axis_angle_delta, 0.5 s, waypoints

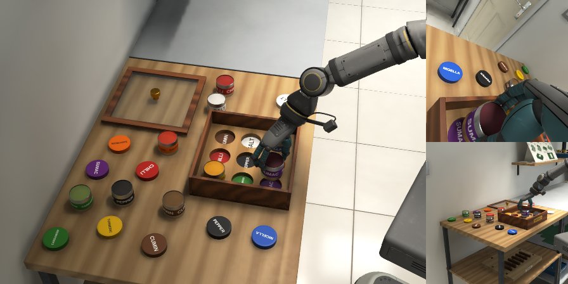R 466 168 928, 0 0 -100, 47 88 0, 45, tips 12 10 105, 18 67 106, 3 67 105. Base. Camera 97 966 1887, 39 -58 -72, -83 -55 -1

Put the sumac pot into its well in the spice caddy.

position: -0.1 0.0 -5.3; rotation: -0.02 1.00 0.02 0.6; gripper: 3.0; thumb: 0.1 2.2 -0.3; index: -0.1 -1.4 -0.2; middle: 0.1 -0.8 -0.1
